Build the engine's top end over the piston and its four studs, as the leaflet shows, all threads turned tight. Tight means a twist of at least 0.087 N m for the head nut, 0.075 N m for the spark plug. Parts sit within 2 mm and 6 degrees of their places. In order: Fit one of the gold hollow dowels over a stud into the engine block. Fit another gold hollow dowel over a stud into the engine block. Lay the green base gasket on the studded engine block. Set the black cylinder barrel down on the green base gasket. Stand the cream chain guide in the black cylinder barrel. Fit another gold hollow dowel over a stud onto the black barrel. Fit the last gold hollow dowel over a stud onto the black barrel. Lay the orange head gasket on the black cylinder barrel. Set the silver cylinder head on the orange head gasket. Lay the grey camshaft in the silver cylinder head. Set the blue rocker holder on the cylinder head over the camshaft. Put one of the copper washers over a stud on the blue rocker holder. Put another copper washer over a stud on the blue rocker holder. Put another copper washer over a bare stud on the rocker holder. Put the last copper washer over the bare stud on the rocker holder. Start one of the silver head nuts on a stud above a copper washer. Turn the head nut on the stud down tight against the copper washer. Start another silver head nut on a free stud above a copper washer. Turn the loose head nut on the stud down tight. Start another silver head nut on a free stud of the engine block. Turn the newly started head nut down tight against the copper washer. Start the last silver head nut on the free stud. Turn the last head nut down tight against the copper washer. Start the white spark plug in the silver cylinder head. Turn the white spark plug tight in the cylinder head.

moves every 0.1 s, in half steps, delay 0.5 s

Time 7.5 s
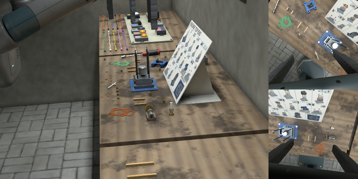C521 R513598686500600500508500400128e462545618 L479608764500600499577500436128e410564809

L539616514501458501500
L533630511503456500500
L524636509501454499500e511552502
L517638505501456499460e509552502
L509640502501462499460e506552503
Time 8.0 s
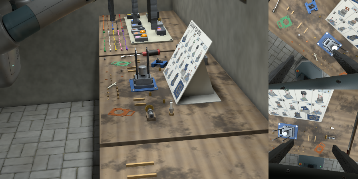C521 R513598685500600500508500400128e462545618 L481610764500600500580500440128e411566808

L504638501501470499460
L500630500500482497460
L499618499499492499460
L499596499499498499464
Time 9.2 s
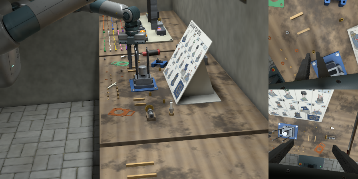C521 R513598686500600500508500400128e462545618 L489670768499600500598501483018e416589808

hold
hold
L499496499
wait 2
L500510500
L500522500
L499530499
L499526499
L499520499
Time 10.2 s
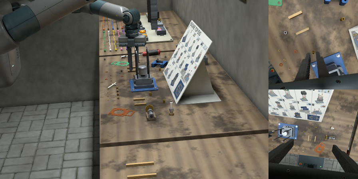C521 R513598686500600500508500400128e462545618 L489672768500600500598500483018e416590808

L499512499
hold
hold
hold
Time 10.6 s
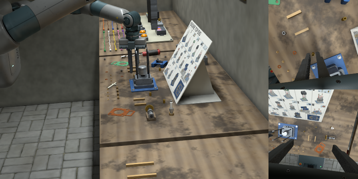C521 R513598686500600500508500400128e462545618 L490675768500600500598500483018e416591808

L499498499501500499482
hold
hold
hold
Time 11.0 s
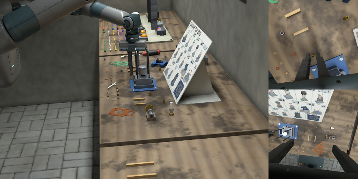C521 R513598686500600500508500400128e462545618 L490679768500600500598500483018e417593808

hold
hold
R524498446500510500500 L497472497e504482498
R552498396500520500500 L497442497e500472500
R572498349500528500500 L498402496e500456500
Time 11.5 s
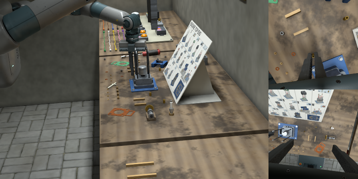C521 R513598685500600500508500400128e462545618 L490679768500600501598500483009e416593808

R573498334501530499500 L498374496
R566498330501530499500 L497356497
R559498332500530500500 L499348499499496501500
R549498331500530500500 L504350484500474503500
R542498338500528500500 L514356464500450503500
R528500380499520499500 L529376432501430501500e557438452
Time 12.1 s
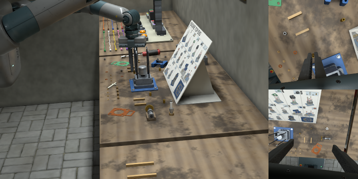C521 R520598673500600500499500400128e464545610 L490671768501600501598499483009e416589808

L541396405500420500500e575440436
R502500477 L553424386500416500500e584446422
L556448376500416500500
L556472376500422500500
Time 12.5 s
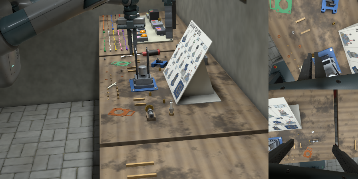C521 R529598648500600501484501401128e465547592 L490650768501600500599499484009e415579809

R497498497500500500500 L553490383501430499500
L542510406500442497500
L529524432500454497500
L515528460499468499500
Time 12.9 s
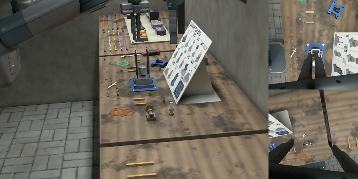C521 R534598630500600501473501404128e464547583 L496629754499600500596500529009e425569800

L508522480499480499500
L501514493
hold
L497500497500498500500
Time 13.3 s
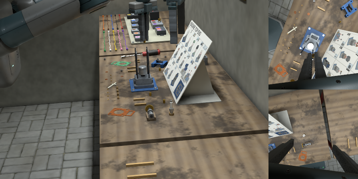C521 R534598630500600500473500404128e464547583 L505626734499600501576500565009e438565786

hold
hold
hold
hold
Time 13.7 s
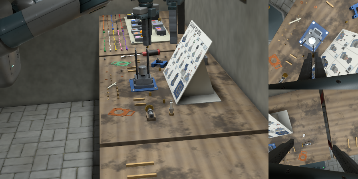C521 R534598630500600500473500404128e464547583 L507630729499600500565500576009e441567782

hold
R494496497 L497498500
hold
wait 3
L499502499
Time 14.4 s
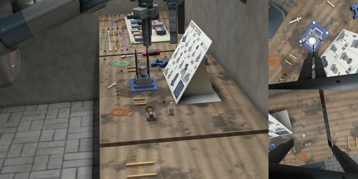C521 R534598630500600500473500404128e464547583 L507631729499600500564500577009e441567782

L499508499
L499510499
L499510499
L499508499
L499508499
hold
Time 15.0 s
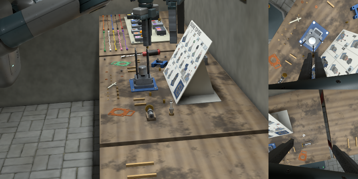C521 R534598630500600500473500404128e464547583 L507631729499600500564500577009e441567782

hold
hold
hold
L496536499
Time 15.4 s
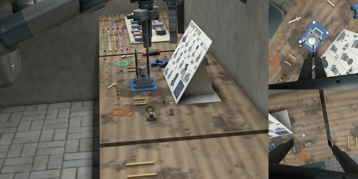C521 R534598630500600500473500404128e464547583 L507633729499600500564500577009e441568782

L496576499
L497610500
L499618499
L499620499e513560495
L499614499e511556494
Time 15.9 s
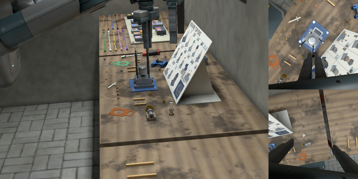C521 R534598630500600500473500404128e464547583 L508634729499600500564500577009e441569783

L497588500
L497560500
L499532499
L499516499
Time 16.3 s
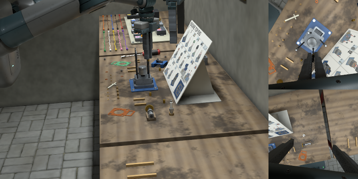C521 R534598630500600500473500404128e464547583 L507649729499600500564501577009e442577783

hold
L497506500500500500510
L497506500500500500505
hold
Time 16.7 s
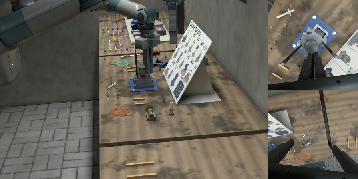C521 R534598629500600500473500404128e464546582 L507665729499600500564500577009e443584783

hold
L497492497
L497478497
L499468499
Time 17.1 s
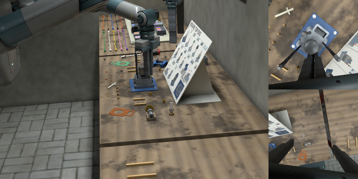C521 R533598629500600500473500404128e464546582 L507667729500600500564500577019e443585783

L499472499
L497486500
L499496499
hold
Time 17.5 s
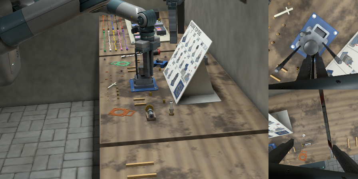C521 R534598630500600500473500404128e464546582 L507667729500600500564500577014e443585783

L499498499500500500495
hold
hold
hold
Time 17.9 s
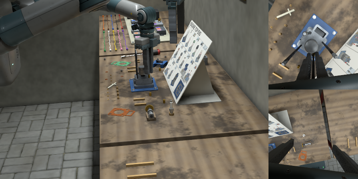C521 R534598630500600500473500404128e464546582 L507664729500600500564500577014e442584783

L499504499
L499516499
L499528499
L497534500
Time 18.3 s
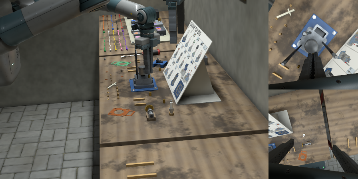C521 R534598630500600500473500404128e464546582 L507664729499600500564500577007e442584783

L497532500
L497532500
hold
hold
R510500444500510500500 L497510500
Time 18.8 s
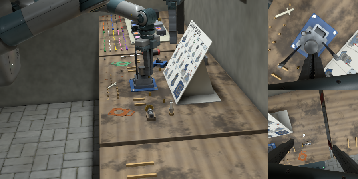C521 R533598630500600500473500404128e464546582 L507666729500600500564500577007e443585783

R517500386500520500500 L497494500
R521498338500528500500 L497472500
R513498322500530500500 L497444500503500500508
R502496320500530500500 L496402499
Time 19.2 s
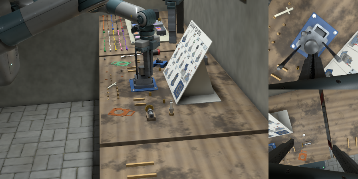C521 R533598629500600500473500404128e464547582 L507667729500600500564500577007e443586783

R493494321500530500500 L494376500500500500500
R487496321500530500500e466508412 L496358499
R485498332500528500500e465506422 L497354497
R487500380500520500500 L502364486
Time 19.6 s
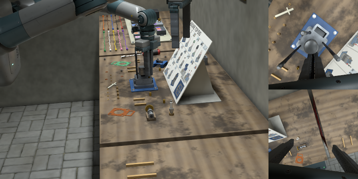C521 R536598612500600500463500407128e462548574 L508666729499600500564500577012e443585783

R491500435 L507386471
L518446438
L528508409e552496423
L534558388
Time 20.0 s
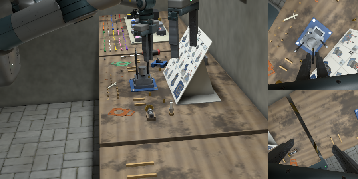C521 R535598582500600501447501415128e457549557 L507645729500600500564500577015e442577784

L536578381500500500503
L534588382
L533592387
L530598392
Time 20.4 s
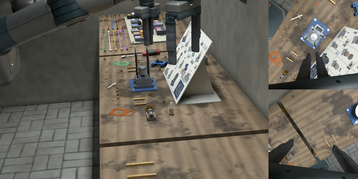C521 R534598570500600501442501419128e453549549 L509629723500600500564500577015e443567779

L529604400
L526606412
L519600428
L513586450
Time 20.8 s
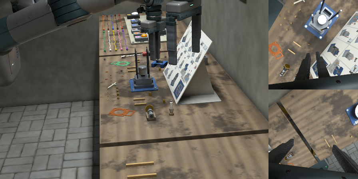C521 R534598570500600501442501419128e453549549 L515642703499600501564500577018e453571764

L507570469
L504550484
L500532494
L499516499
